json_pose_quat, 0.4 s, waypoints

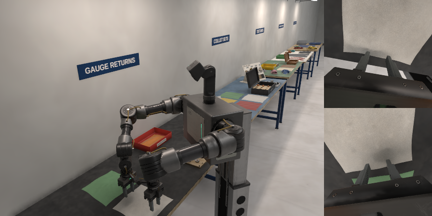R 521 -87 49, 0 0 -100, 80 60 0, 46. L 406 71 49, 0 0 -100, -81 -59 0, 46. Base. Camera 630 1076 985, -26 -90 -34, -95 30 -5
{"right": {"position": [0.521, -0.087, 0.049], "rotation": [0.000, -0.448, -0.894, 0.001], "gripper": 0.046}, "left": {"position": [0.406, 0.071, 0.049], "rotation": [0.001, -0.892, 0.453, 0.002], "gripper": 0.046}, "base": [0.000, 0.000, 0.000]}

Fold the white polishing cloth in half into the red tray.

{"right": {"position": [0.521, -0.087, 0.014]}, "left": {"position": [0.405, 0.070, 0.014], "rotation": [0.001, -0.892, 0.452, 0.000]}}
